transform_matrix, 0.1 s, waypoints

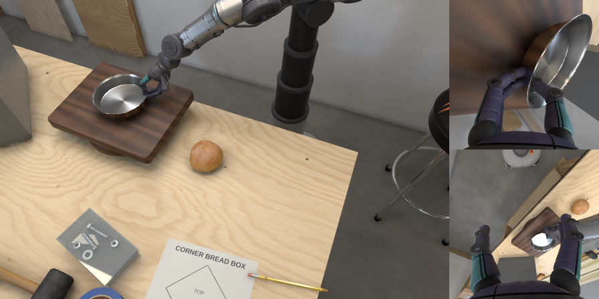R 326 3 353, 0 0 -100, 0 100 0, 83, tips 0 -50 96, 8 49 97, -8 49 97. L 536 106 105, 60 -10 -79, 78 -12 61, 0, tips 0 6 95, 8 -3 96, -8 -3 95. Camera 556 817 789, -18 -55 -82, -93 36 -4
right matrix: -1.000 -0.001 0.001 0.326 -0.001 1.000 0.000 0.003 -0.001 0.000 -1.000 0.353; gripper: 0.083; thumb: 0.000 -0.050 0.096; index: 0.008 0.049 0.097; middle: -0.008 0.049 0.097
left matrix: 0.155 0.785 0.600 0.536 0.988 -0.120 -0.097 0.106 -0.004 0.608 -0.794 0.105; gripper: 0.000; thumb: 0.000 0.006 0.095; index: 0.008 -0.003 0.096; middle: -0.008 -0.003 0.095

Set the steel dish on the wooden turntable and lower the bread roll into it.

left matrix: 0.157 0.772 0.616 0.536 0.988 -0.121 -0.100 0.106 -0.002 0.624 -0.782 0.106; gripper: 0.001; thumb: 0.000 0.001 0.090; index: 0.008 -0.007 0.095; middle: -0.008 -0.006 0.094
